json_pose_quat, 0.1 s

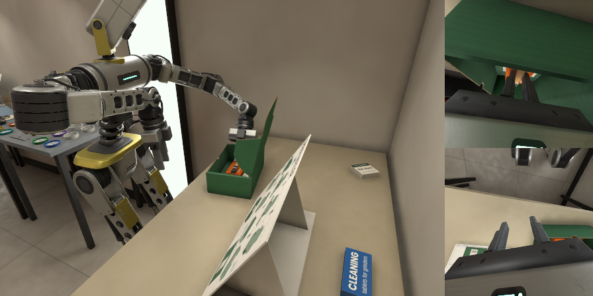R 295 -147 163, 8 2 -100, -27 96 0, 45. L 474 108 62, -1 -62 -79, 100 -1 0, 15. Base. Camera 725 -754 548, -31 84 -43, 94 33 -4
{"right": {"position": [0.295, -0.147, 0.163], "rotation": [0.042, -0.136, 0.990, 0.006], "gripper": 0.045}, "left": {"position": [0.474, 0.108, 0.062], "rotation": [0.228, 0.673, 0.664, -0.232], "gripper": 0.015}, "base": [0.000, 0.000, 0.000]}

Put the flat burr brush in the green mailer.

{"right": {"position": [0.328, -0.131, 0.171], "rotation": [0.070, -0.127, 0.989, 0.007]}, "left": {"position": [0.474, 0.108, 0.065], "gripper": 0.027}}
